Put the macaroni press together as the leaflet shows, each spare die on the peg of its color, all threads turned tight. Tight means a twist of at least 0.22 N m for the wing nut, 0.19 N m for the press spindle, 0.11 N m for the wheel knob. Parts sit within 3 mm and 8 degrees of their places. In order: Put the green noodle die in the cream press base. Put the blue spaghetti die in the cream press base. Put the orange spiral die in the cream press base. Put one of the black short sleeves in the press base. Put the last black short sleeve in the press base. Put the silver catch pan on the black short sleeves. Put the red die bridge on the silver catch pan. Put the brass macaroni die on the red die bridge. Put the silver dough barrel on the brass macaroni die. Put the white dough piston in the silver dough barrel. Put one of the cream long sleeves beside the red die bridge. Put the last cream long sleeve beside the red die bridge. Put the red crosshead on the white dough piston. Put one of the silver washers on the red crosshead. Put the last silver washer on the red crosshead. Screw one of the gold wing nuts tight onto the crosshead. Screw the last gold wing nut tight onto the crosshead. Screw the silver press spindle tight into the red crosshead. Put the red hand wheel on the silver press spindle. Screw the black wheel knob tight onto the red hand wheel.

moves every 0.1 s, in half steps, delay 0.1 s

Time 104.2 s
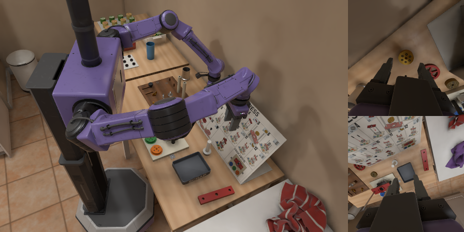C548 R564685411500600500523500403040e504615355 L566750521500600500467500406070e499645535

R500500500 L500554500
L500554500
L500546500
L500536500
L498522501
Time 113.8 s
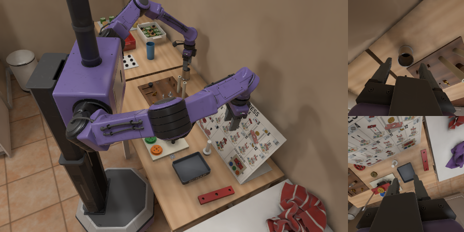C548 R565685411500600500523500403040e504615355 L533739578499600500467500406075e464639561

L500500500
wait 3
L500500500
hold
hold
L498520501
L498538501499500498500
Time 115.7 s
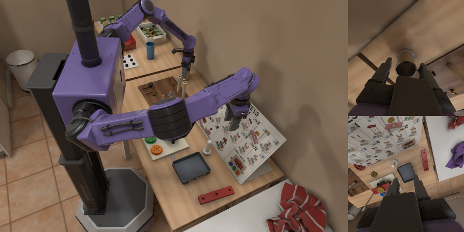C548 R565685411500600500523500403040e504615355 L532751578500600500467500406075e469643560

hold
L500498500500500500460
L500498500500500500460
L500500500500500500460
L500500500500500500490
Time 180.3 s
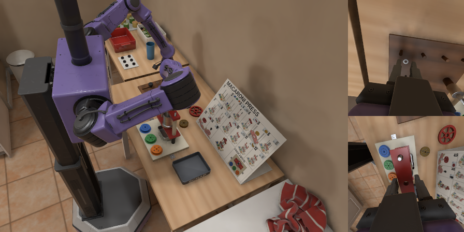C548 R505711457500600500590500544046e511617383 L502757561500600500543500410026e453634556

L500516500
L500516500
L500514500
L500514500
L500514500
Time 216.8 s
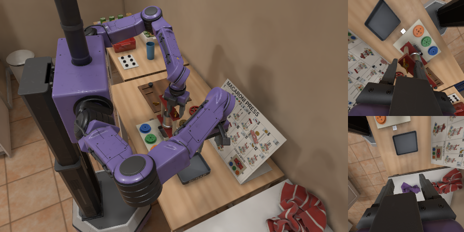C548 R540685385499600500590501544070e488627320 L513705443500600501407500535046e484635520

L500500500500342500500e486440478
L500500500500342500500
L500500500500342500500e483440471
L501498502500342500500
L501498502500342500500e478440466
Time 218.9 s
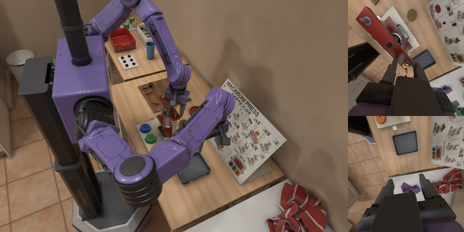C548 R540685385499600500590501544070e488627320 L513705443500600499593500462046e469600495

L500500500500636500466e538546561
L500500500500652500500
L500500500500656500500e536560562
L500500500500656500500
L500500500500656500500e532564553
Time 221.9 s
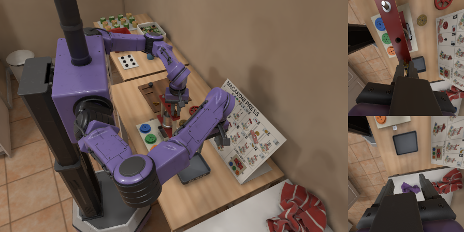C548 R540685385499600500590501544070e488627320 L512705443500600500599500489014e484667520

L501500502500528500500
hold
hold
hold
hold
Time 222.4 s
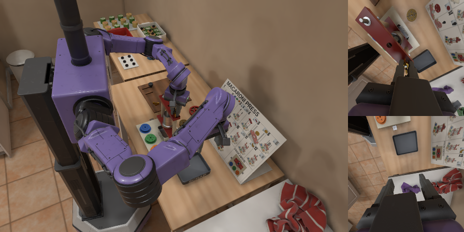C548 R540685385499600500590500544070e488627320 L513705443500600500592500461014e483669519

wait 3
L501500502500452500532
L501500502500406500500e504466512
L499500498498364501500
L497500499498348501500e505446513
L496500497500344500500
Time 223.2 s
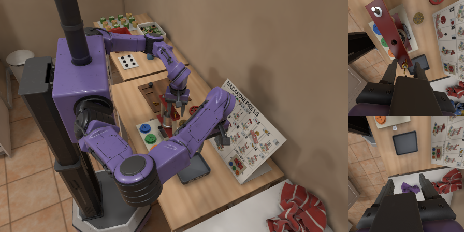C548 R541685385499600500590501544070e488627320 L513705443500600500600500495046e484666521

L497500499500344500500e503444510
L500500500500342500500
L500500500500342500500e503446505
L500500500500342500500
L499498498500342500500e499440498
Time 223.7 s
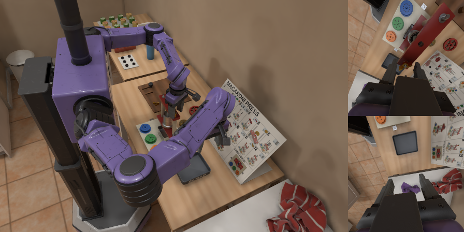C548 R540685385499600500590501544070e488627320 L512705443500600500563500577046e485654522

L499498498500342500500
L500498500500342500500e497442495
L500498500500342500500
L500500500500342500500e496444488
L500500500500342500500
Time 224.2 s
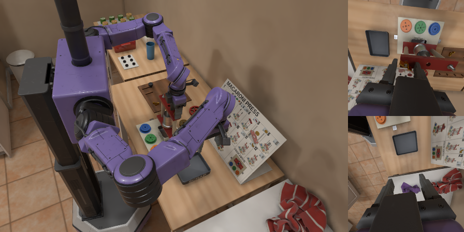C548 R540684385499600500590501544070e488627320 L513705443501600500455500589046e484642522

L500500500500342500500e492440484
L500500500500342500500
L500500500500344500500e489438479
L500500500500344500500
L500498500500344500500e486440473
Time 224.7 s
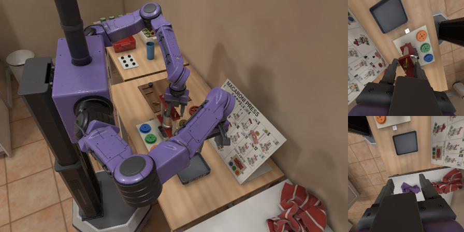C548 R540685385499600500590501544070e488627320 L513705443500600501401500516046e483630518

L501498502500342500500
L501498502500342500500e481440467
L501500502500342500500
L500500500500342500500e475442461
L500500500500342500500
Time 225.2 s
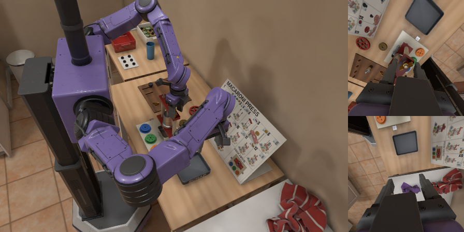C548 R540685385499600500590501544070e488627320 L513705443500600501437500423046e479618512

L500498500500342500500e472444454
L501498502500342500500
L501498502500342500500e468446447
L499500503500342500500
L498500501500350500500e465454441
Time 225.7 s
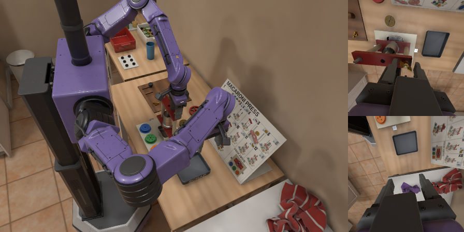C548 R540685385499600500590501544070e488627320 L513705443499600500545501411046e474607503

L500500500499390498500
L500500500499436498500
hold
L501500502500492500500
hold
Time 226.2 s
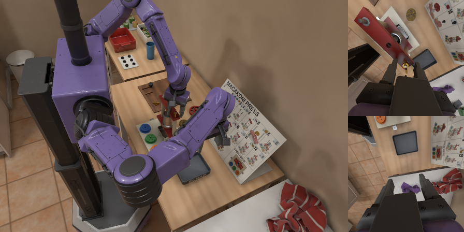C548 R540685385499600500590501544070e488627320 L513705443500600499592500460046e469600495

hold
L500500500500550500460
L497500499500600500460e526532545
L500500500500644500475
L499500498500662500500e539558568
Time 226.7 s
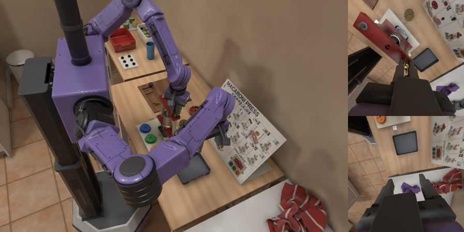C548 R540685385499600500590501544070e488627320 L513705443500600500584500446014e470602497

L499500498500668500500
L499500498500670500500e538566561
L498500501501670502500
L498500501501670502500e532572553
L498500501501668502500
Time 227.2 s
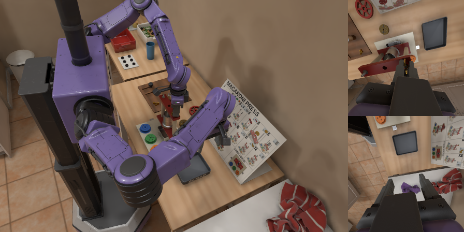C548 R541685385499600500590501544070e488627320 L513705443500600500490500400014e477612509

L498500501501668502500e525574544
L499500503500668500500
L499500503500670500500e519572533
L499500503500670500500
L500500504500670500500e514570527
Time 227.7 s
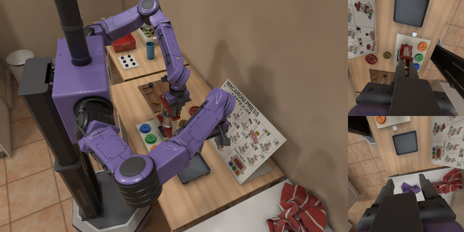C548 R540685385499600500590501544070e488627320 L513705442500600501406500465014e482626516

L500500504500668500500e512570523
L500500504500668500500
L502500504500668500500e507570519
L503500505500668500500
L503500505500668500500e504570512
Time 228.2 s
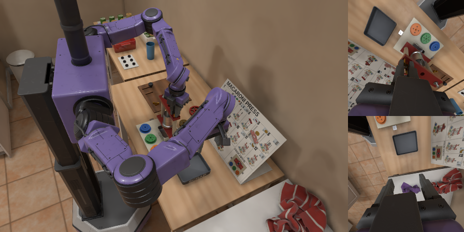C548 R540685385499600500590500544070e488627320 L512705442500600500428500569014e484639521

L505500504500668500500
Re502504499 L504500503500670500500e501572506
L504500503500670500500
L504500503499670498500e499572498
L505500502498668501500
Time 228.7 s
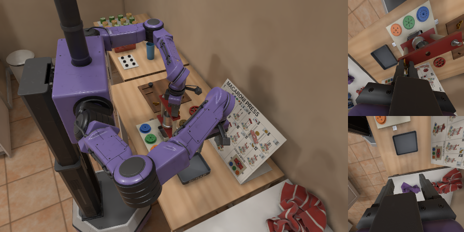C548 R540684385499600500590500544070e488628320 L512705443500600500531500595014e485651522

L504500500498668501500e496568493
L504500500498668501500
L504500500498670501500e494568488
L502500499498662501500
L502500499498620501500
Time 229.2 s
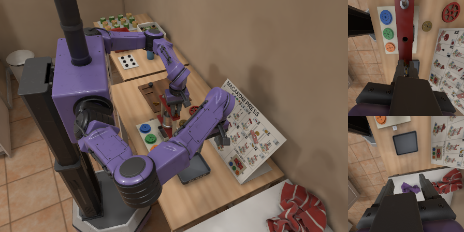C548 R540685385499600500590501544070e488628320 L512705443500600500597500525014e484663521

hold
hold
L500500500500510500500
hold
hold
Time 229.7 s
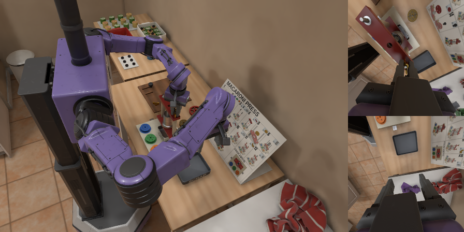C548 R540684385499600500590501544070e488628320 L513705443500600500593500463014e484669520

L500500500500454500532e500492504
L500500500500406500500
L500500500500364500500e505454513
L500500500499348498500
L499500498499344498500e504446512
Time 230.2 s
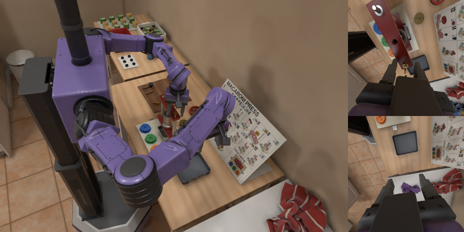C548 R540685385499600500590501544070e488628320 L513706443500600500600500496046e484666520

L499498498499344498500
L499498498498342501500e502444508
L500498500498342501500
L498500501498342501500e502442499
L500500500500342500500
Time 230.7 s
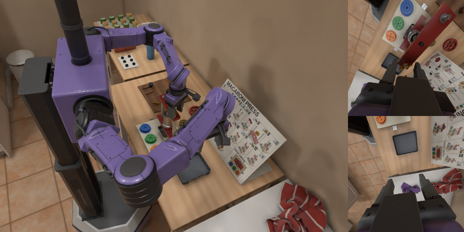C548 R540685385499600500590501544070e488628320 L513706443501600500562500578046e485654522

L500500500500342500500e498440496
L500500500500342500500e498440492
L500498500500342500500
L500498500500344500500e495440489
L500498500500344500500
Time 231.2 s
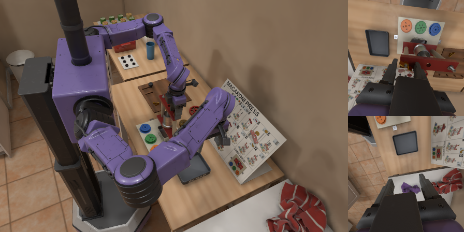C548 R540685385499600500590501544070e488628320 L512706443501600500454500589046e484643522

L500500500500342500500e492440484
L500500500500342500500e491440482
L500500500500342500500
L500500500500342500500e488440477
L500498500500342500500
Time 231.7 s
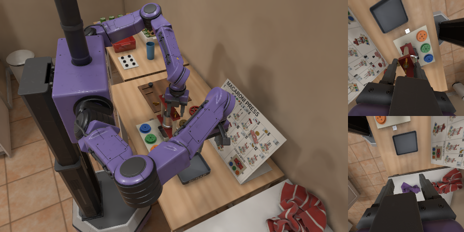C548 R540685385499600500590501544070e488628320 L513706443500600501400500505046e483631518

L501498502500342500500e484440472
L500498500500342500500
L500500500500342500500e479440464
L500500500500342500500
L501500502500342500500e474442459
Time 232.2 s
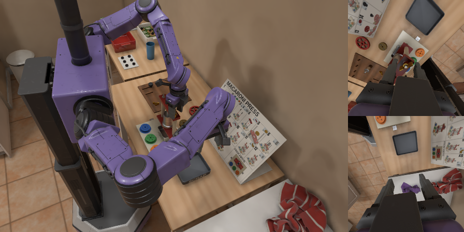C548 R540685385499600500590501544070e488628320 L513706443500600501438501422046e480618512

L501498502500344500500
L501498502500344500500e469446453
L501498502499344498500
L500500500499342498500e464450444
L498500501500350500500
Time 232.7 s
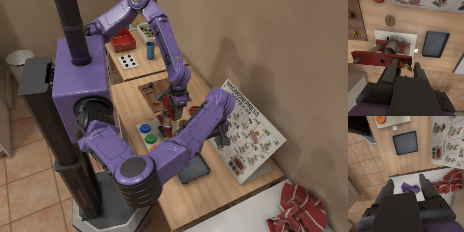C548 R540685385499600500590501544070e488628320 L513706443499600500546501411046e474607503

L500500500500388500500
L501500502500434500500
hold
hold
L498500501
